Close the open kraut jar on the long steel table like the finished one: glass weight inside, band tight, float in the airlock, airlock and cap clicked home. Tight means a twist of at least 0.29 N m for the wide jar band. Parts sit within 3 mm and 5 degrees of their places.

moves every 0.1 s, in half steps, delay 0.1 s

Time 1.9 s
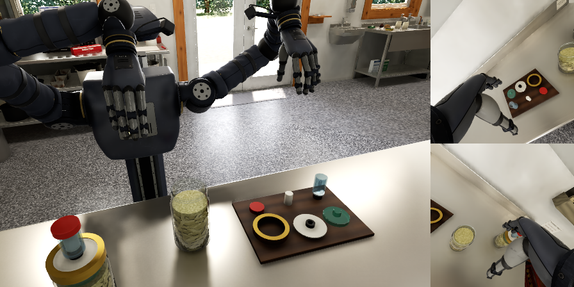C529 R461558383500600500526500403096t515488623i521606624m504606625r487607622l472604602e376527394 L550554430500600500474500597096t515512623i521394624m504394625r487393622l472396602e554547522

hold
Lm500502500
Li498500500m500519499r500511501l500502501
Li496500500m500544485r500542494l502524507
Li495500500m502556462r502564467l506554496
Lm502543456r503552448l507562468
Li498500500m502519468r502525453l504539454
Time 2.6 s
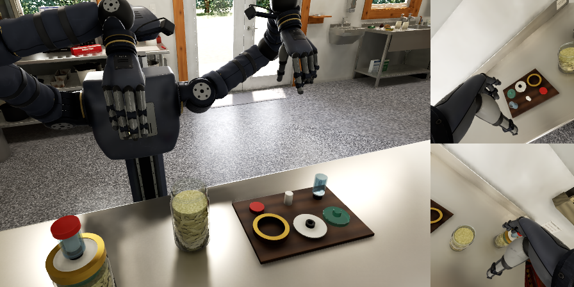C529 R461558383500600500526500403096t515488623i521606624m504606625r487607622l472604602e376527394 L550554430500600500474500597076t515512623i517395624m505447601r488448604l476435606e554547522

Lr501504475l501512464
Lm500501494l500500483
Lt500499500i499501500m500500495r500500497l501500495
L503506497500498500500t500491501i499509501l501500497
L507514492500496500500t500488501i500511501
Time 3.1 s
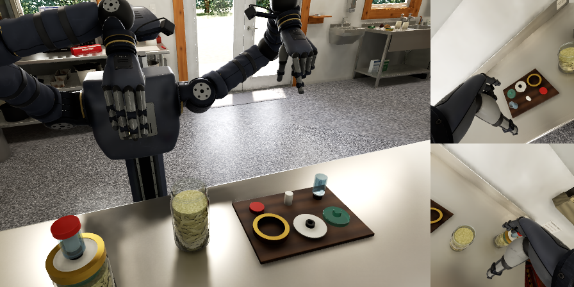C529 R461558383500600500526500403096t515488623i521606624m504606625r487607622l472604602e376527394 L550554430500600500474500597070t515511623i515396624m506457575r490460567l478461561e554547522

L514532483500492500500t500485501i500515501
L524552472500486500500t500487500i500513500
L531566464500480500500t500487500i500513500
L535576459500474500500t500486500i500512500
L537580457500470500500t500487500i500511500
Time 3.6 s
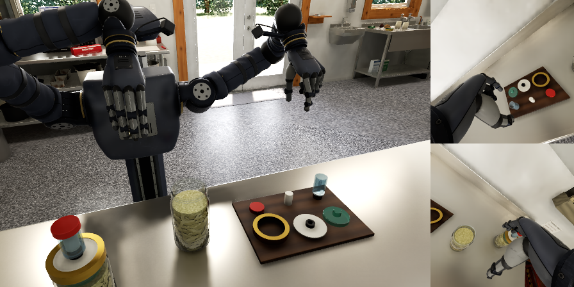C529 R461558383500600500526500403096t515488623i521606624m504606625r487607622l472604602e376527394 L556565424500600500464500593041t515493624i515415625m506456574r490460566l479461560e556550520

L537580457500468500500t500487499i501512499m500500499r500499499l500500498
L537580457499468497500t499500500i500503500m501500500r500499500l500500499
L537580457499466497500t500499500i500501500m501500500
L537578457500466500500t501486497i501515497m500500499r500500499l500500499
L537578457500466500500t500499500i499500500m499500500r500501500l500500501
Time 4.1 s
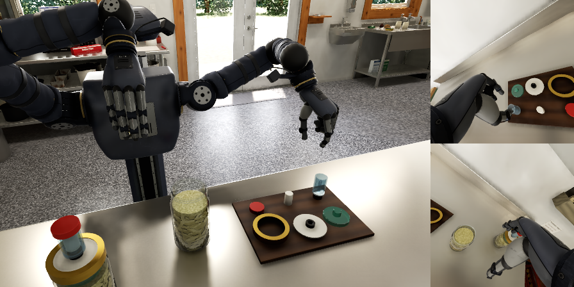C529 R461558383500600500526500403096t515488623i521606624m504606625r487607622l472604602e376527394 L566587413500600500438500578024t515481624i515427625m507456574r490459566l478461559e559548512

L537580457498466499500t501488498i501511498m499500499r500500499l501500499
L537580457498466499500t499508502i499491502m500500501r500500501l501500501
L537576457499470497500
L535574459499472497500l500500501
L531566464500478500500t500503500
